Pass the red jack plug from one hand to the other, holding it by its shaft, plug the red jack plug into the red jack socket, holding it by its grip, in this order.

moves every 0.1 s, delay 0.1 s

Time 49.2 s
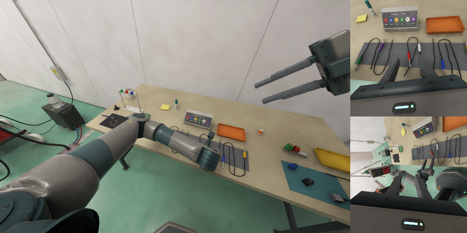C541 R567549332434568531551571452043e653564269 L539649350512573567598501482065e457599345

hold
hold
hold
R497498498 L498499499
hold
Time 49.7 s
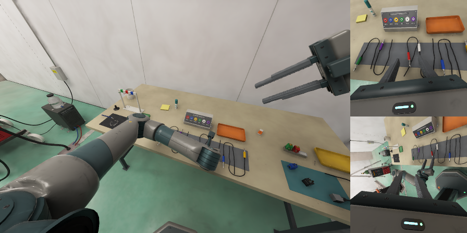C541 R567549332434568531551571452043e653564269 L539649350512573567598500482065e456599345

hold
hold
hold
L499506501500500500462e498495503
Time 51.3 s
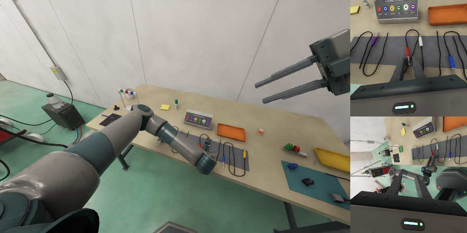C541 R567549331434568531551571452043e653563269 L539664353513573567598500481027e461589348

L499499499500500500474
hold
hold
hold
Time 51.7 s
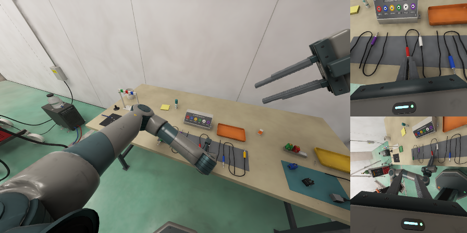C541 R567549331434568531551571452043e653563269 L539664353513573567598500481005e461589348

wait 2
R492512505 L500483501499502498500
R486526512 L502467503499505496500
R479541519 L502453505497509492500e470467513
R476547523 L501449505496513489500e457463513
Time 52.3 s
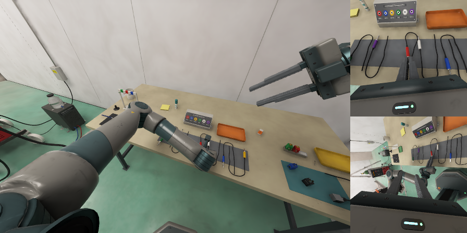C541 R563557335434568531551571452043e652568271 L540655354519574565597496476005e456583351

R474551524 L497449504494516487500e442462511
R474552524 L494452503494517487500e434466507
R473552524501500500500 L490455502494517487500e430472501
R474552524 L487458500495517486500e427473496
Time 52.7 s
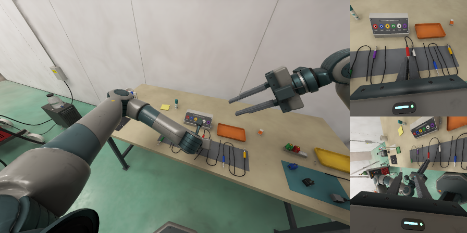C541 R555575344434568531551571452043e648579275 L539638355542573554589479459005e435571353

R473552524 L483459499495517486500e423476490
R473552524 L478460499494518486500e420476483
R472550524 L473461498494517487500e420475478
R473546522 L471462499495516487500e426473474
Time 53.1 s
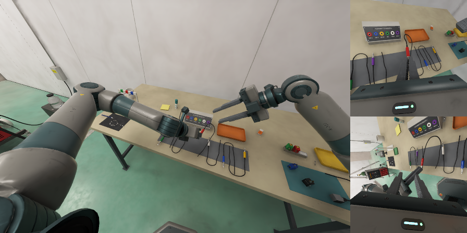C541 R546594353434568531551571453043e641590279 L532624355563568538574462444005e408562348

R475538518 L471467498496513489500e438477474
R480529513 L475473498496510492500
R488518507 L483484498497506495500
hold
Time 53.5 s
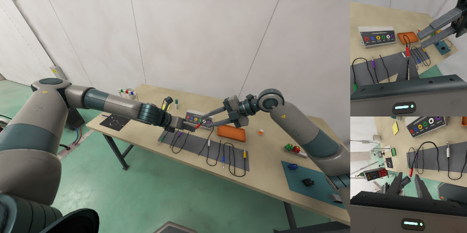C541 R538607359434568531552571453043e636597282 L523615355575561526561452437005e391555340

hold
L501499499
hold
hold
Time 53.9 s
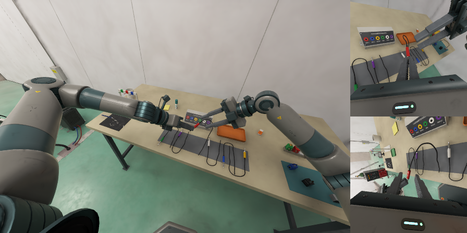C541 R538607359434568531551572453043e635598282 L523614355575561525560451437005e389554340

hold
hold
R501499498 L501499498
hold
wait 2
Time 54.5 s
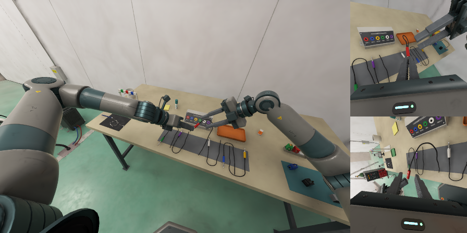C541 R538607359434568531551572453043e635598282 L523614355575561525560451437005e389554340

hold
R494506502
R487513505
R481519507
R480520508499500500500
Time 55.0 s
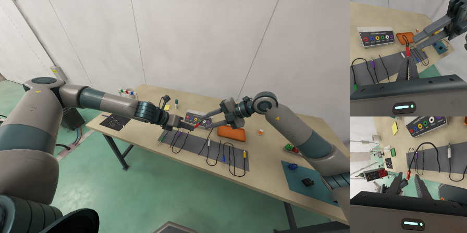C541 R536610360434568531551572453043e633600283 L523614355575561525560451437005e389554340

R483517506
R488511504500500500500
R493506501
hold
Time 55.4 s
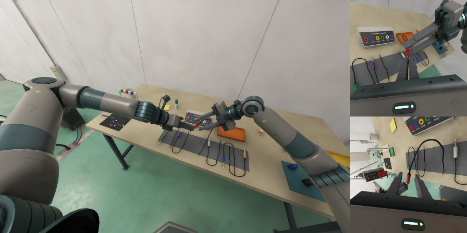C541 R530616362434568530551571452043e629603285 L523614355575561525560451437005e390554340

hold
hold
R500499499500500500460
R500499499500500500460
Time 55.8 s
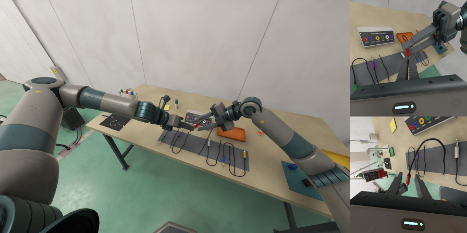C541 R530616363434568531551571452035e629603285 L523614355575561525560451437005e390554340

R500499499500500500465
hold
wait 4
L500499498501500500535
hold
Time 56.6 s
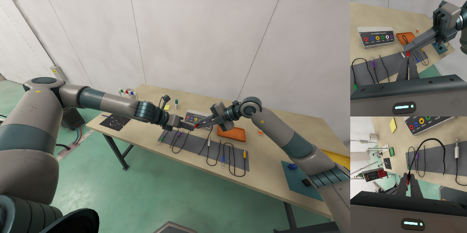C541 R530616363434568531551571452012e629603286 L523614355575561525560451437008e390554340

hold
R500499499
L495496497
L484488494
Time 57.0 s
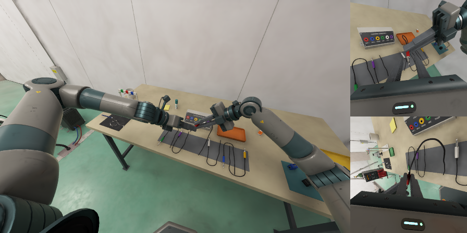C541 R530616363434568530551571452012e629603286 L523614354575561525560452436040e389555339

R498499500502499499500 L471481491
R496498501504497497500 L460477488e463477472
R493497503507494495500 L455479488
R491497506510491494500 L453482488
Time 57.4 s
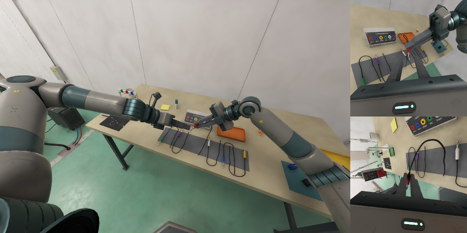C541 R528616363435569531555571457012e628602287 L510607351575561526560452436040e377548330

R490497508513488492500 L458486490
R490498509514487491500 L465491492
R491498508515486490500 L476494494
R492498508515486491500
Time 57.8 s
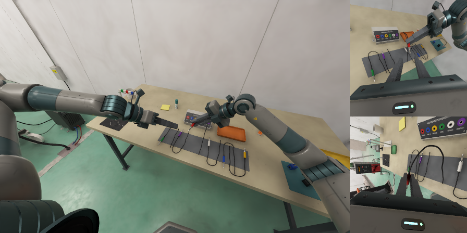C541 R525616367437571532568570478012e625600291 L497603349575560525560452436040e364546318

R493498508516487491500 L496499498
R493499508515487491500
R493499508516487490500
R493499508516486490500
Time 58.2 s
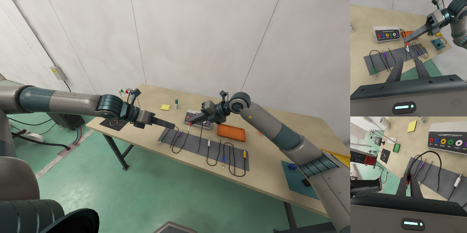C541 R522615370440571536577564503012e623598294 L496603348575561525560452436040e363546316

R493499508515486490500
R494499508515486491500
R495500508515486491500
R495500508515486491500
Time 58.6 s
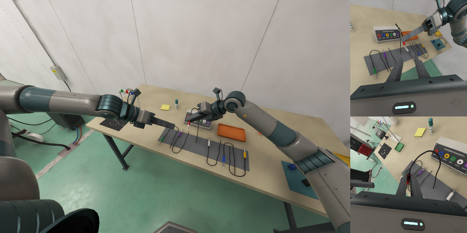C541 R520616373442571539581551528012e621596297 L496603348575561525560452436040e363546316

R496501508515486491500
R496502508515486490500
R497502508516487490500
R496501509516487490500
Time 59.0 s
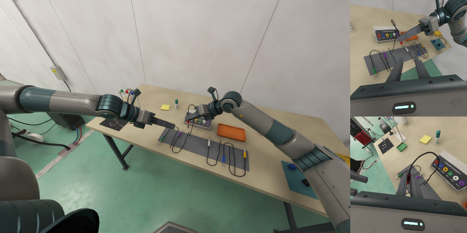C541 R518617377443571542580534550012e620594298 L496603348575561525560452436040e363546316

R496501508516487491500
R497501509516486493500
R497502508517487495500
R498502509518487496500
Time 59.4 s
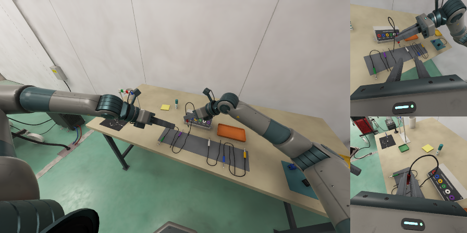C541 R516618381443568546572515568012e620594298 L496603348575561525560452436040e363546316

R498502509519488497500
R498502509519487497500
R497502508519487497500
R497502508519487497500
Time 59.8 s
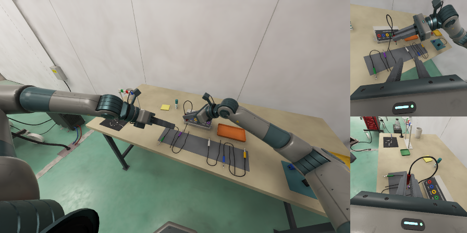C541 R515619384437559551560495580012e621597296 L496603348575561525560452436040e363546316

R498502508519488498500
R498503508519488498500
R499503508519488498500
R499503508519487497500
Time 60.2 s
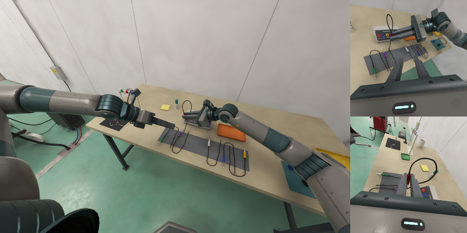C541 R514620388431549554547474584012e622600294 L496603348575561525560452436040e363546316

R500504509519487497500
R500504508519487497500
R500505508518488498500
R500505508519488498500
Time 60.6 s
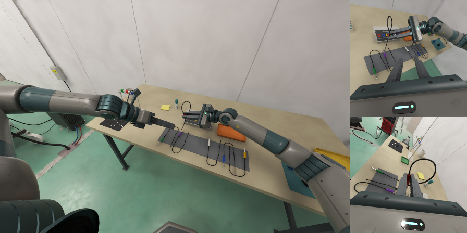C541 R514622391424539552532453582012e622601293 L496603348575561525560452436040e363546316

R500506508519488497500
R501506509519487497500
R503512514517489497500
R506520522513492498500
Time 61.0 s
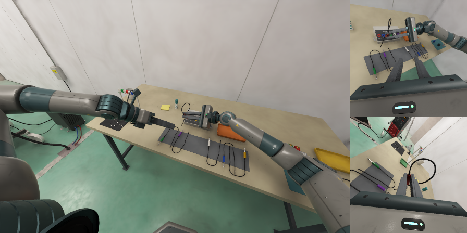C541 R514625395417531547518435574012e617608292 L496603348575561525560452436040e363546316

R509529529508495499500
R511534532
R511532529
R510526523
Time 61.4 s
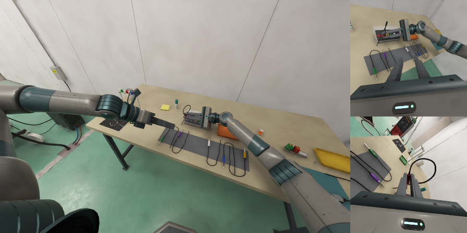C541 R517636406415528545514430570012e604615295 L496603348575561525560452436040e363546316

R507516515
hold
R502501501
hold
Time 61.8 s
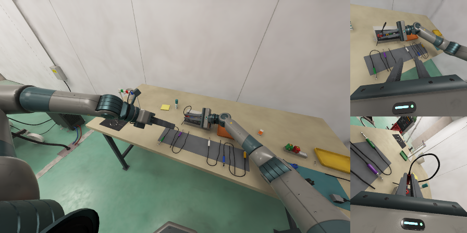C541 R519641410416528546514430570012e600616297 L496603348575561525560452436040e363546316

hold
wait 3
R501499499 L501499499
R501499499501500500500
hold
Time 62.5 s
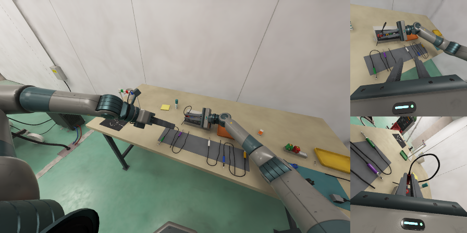C541 R519641410416528546514430570012e600616297 L496603348575561525560452436040e363546316

R501498499
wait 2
R501499499
R502500500499500500500
R502502501
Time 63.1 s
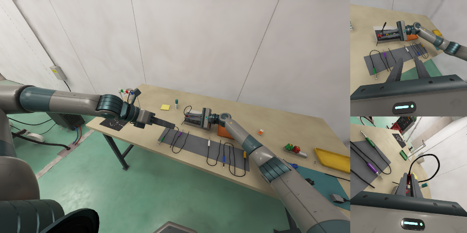C541 R519641410416528546514430569012e600616298 L496603348575561525560452436040e363546316

R502502502
R502503503
R502503503
R502504503
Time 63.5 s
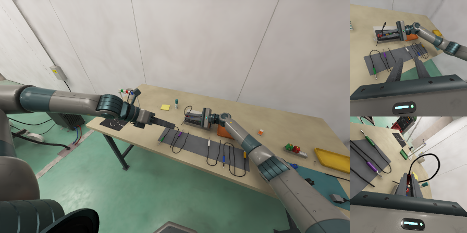C541 R520642412416528546514430570012e598615299 L496603348575561525560452436040e363546316

R502504502
R503504503
R503504503
R503503503
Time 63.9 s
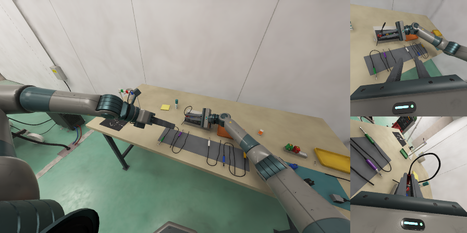C541 R520644413415528545514430570012e596615300 L496603348575561525560452436040e363546316

R503503503
R503504504
R503505505
R503505504
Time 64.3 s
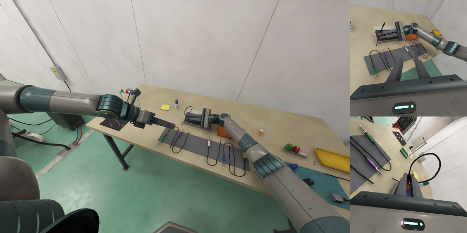C541 R521645415415528545514430570012e594615301 L496603349575561525560452436040e363546317

hold
hold
hold
R502502502
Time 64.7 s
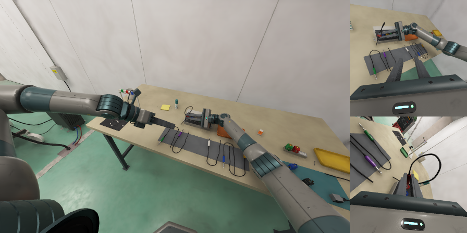C541 R521646415415528545514430570012e593615302 L496603349575561525560452436040e363546317

R503504503500500498500
R503505504499498497500
R504507506499498496500
R504508507499498497500
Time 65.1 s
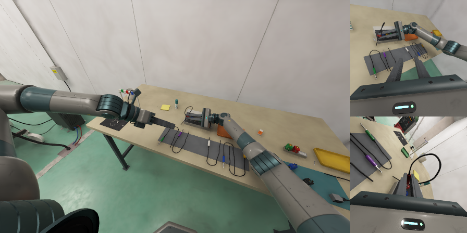C541 R521646416414530542511431571012e591612305 L496603349575561525560452436040e363546318

R505509508
R505508507 L502500501
R505508507
R505508507500502498500
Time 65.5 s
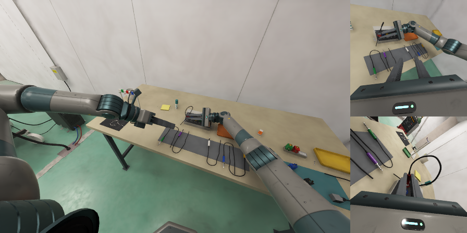C541 R522647417414531540509431572012e588610308 L496603349575561525560452436040e364546318

R505509508
R505510509
hold
hold
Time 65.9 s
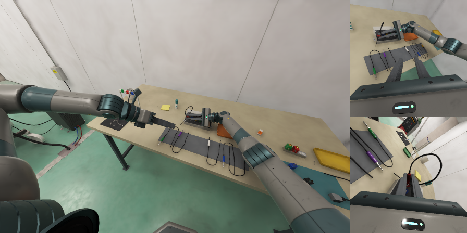C541 R522649419413531539508431572013e585608310 L496603350575561525560452436040e364546318

R504504504
R504503502
R503502502
hold
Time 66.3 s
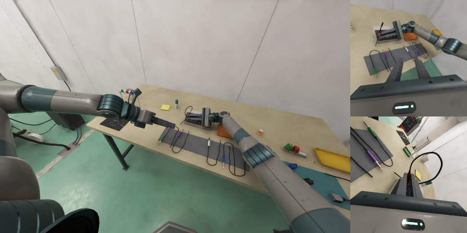C541 R522649418414531540508431572012e586608308 L496603349575561525560452436040e364546318

hold
hold
L507501514502499503524e511491512
L514502531505499506500e524487524
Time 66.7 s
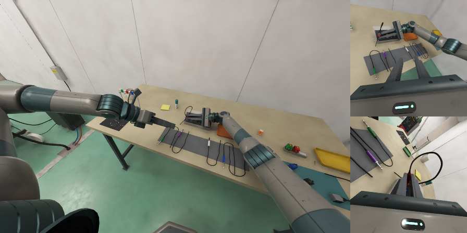C541 R522648418414531540508431572012e586609308 L497603350575561526561453436049e365545318

R504502502 L521505547508498510500e537484535
R504502502 L525507555510497513500e546485540
L525509559512496515500e553487541
L525510560514495516500e556487539
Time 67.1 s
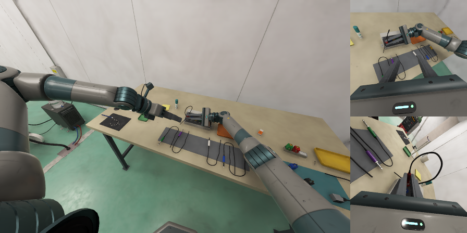C541 R522648418414532540508431572012e587609308 L504606368565568534568469434064e379540331

L525513560515495516500e560491537
L525515559515495517500e561493534
R503502502 L525518559515495516500e562497531
L524520558514495516500e563503528
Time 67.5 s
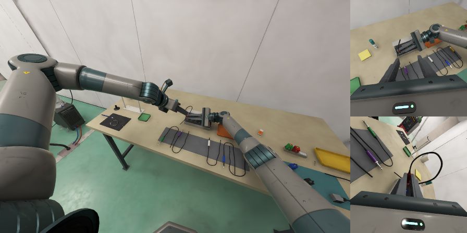C541 R522648418414532540508431572012e587609308 L513611390549572550575495434064e400536343

L524524556513496514500e560508524
L525526555511496511500e559514521
R503501501 L525530552507498507500e552520517
R502499499 L525533549e547525514
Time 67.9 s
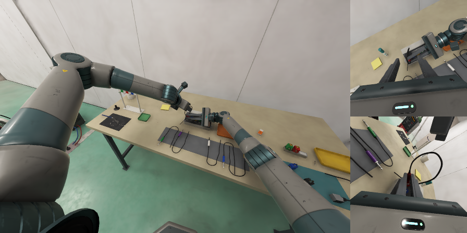C541 R521648418414532540508431572012e586609307 L521620409536571560577514438064e420540351

R502498498 L523535544e541528511
R501496496 L522534539e538530509
R501495495 L517528530e531525506
R500495495 L512522521
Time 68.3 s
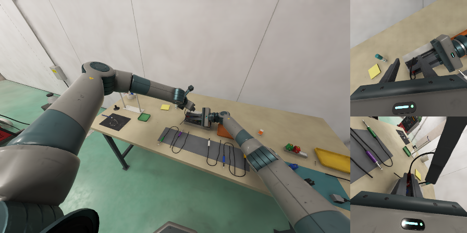C541 R521648416415532541508431572012e589610305 L529632424535571561577515438064e433548353

L501513513
L492504508
L483500506
L479498507
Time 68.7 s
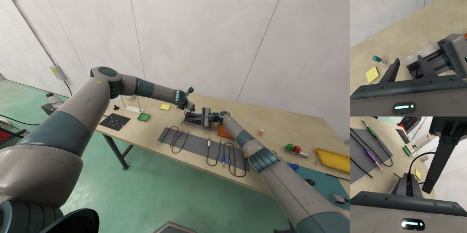C541 R521648416415532541509431572012e590611303 L527635428535571561577515438064e433551353

L479499507
L482499506
L489499503
hold
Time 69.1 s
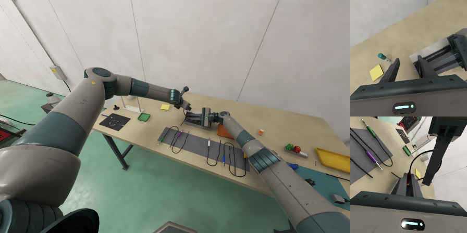C541 R521648416415532542509431572012e590611303 L521636431535571561577515438064e428551352

hold
R501495495
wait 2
R500495495
L500497497
L501497496
hold
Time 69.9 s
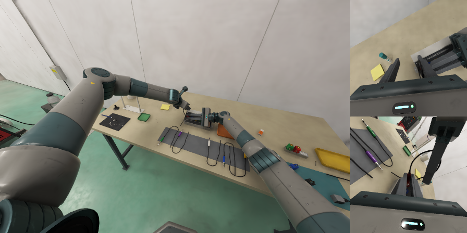C541 R521648416415532542509431572012e590611303 L520636431535571561577515438064e428551352

hold
hold
R501497497
R502498498
R502500499
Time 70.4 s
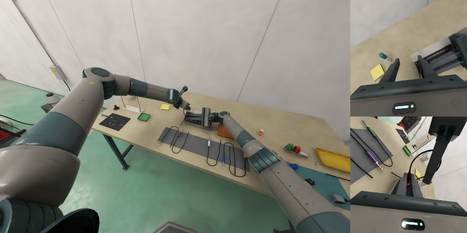C541 R521648416415532541509431572012e590611304 L521635431535571561577515438064e428551352

R503502501
R504504502
R504506503
R505508505
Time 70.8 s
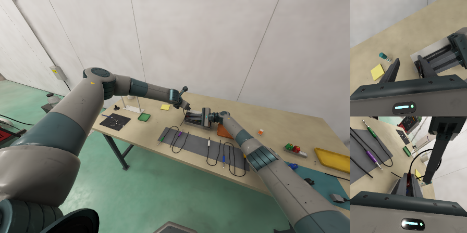C541 R521648417414532540508431572012e587609307 L521635431535571561577515438064e429551354

R505509505
R505509505
R505509505
R506509505
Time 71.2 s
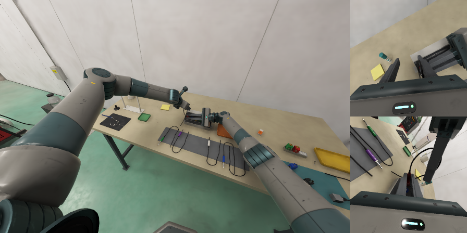C541 R522649419414531540508431572012e584608310 L521635432535571561577515438064e429552354

hold
R505507504
R504505502
hold
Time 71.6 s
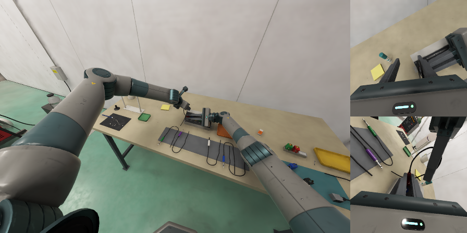C541 R522649419413531540508431572012e584607310 L521635432535571561577515438064e429552354

hold
hold
hold
R504504502
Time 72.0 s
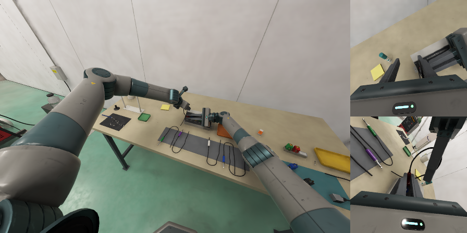C541 R522649418414531540508431572012e584608309 L521635432535571561577515438064e429552354

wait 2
R503502501
R502500499
R502499498
R502498498
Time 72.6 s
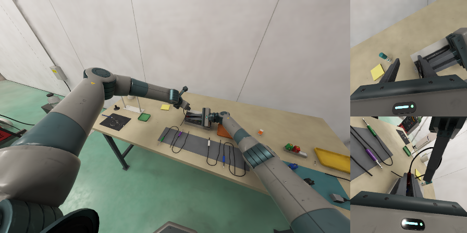C541 R522649418414532540508431572012e586609307 L521635431535571561577515438064e429551353

R502498497
hold
hold
hold
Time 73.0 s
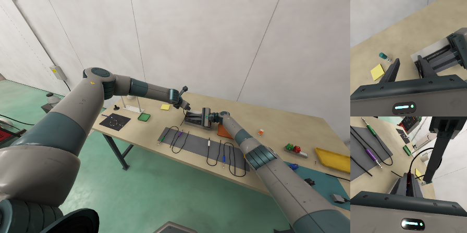C541 R522649417414532541508431572012e587609306 L521635431535571561577515438064e428551353

R500498497500500500500
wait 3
R500498497500500500526 L496490491
R502497496 L492480482
R512491490 L487469474
